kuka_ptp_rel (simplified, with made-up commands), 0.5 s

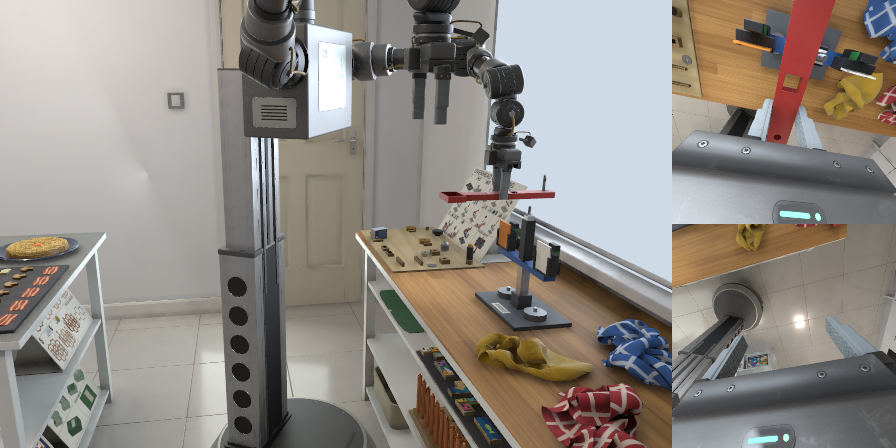R joints -28 138 27 110 -64 34 113, 460 -421 558, 0 0 -100, 48 -88 0, 110. L joints 95 4 -112 74 -71 11 10, 576 69 326, 0 0 -100, 48 -88 0, 32. Torso joints 931. Base. Camera 630 -1441 629, -31 92 -26, 95 32 0

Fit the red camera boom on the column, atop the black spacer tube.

R: PTP_REL {A1 0.12, A2 -0.02, A3 -0.11, A4 -0.20, A5 -0.09, A6 0.17, A7 -0.28}
L: PTP_REL {A1 0.36, A2 -1.12, A3 -0.32, A4 -1.62, A5 -0.05, A6 0.98, A7 -0.43}
L: GRIP(0.3)
SET_torso({t1 -1.3})
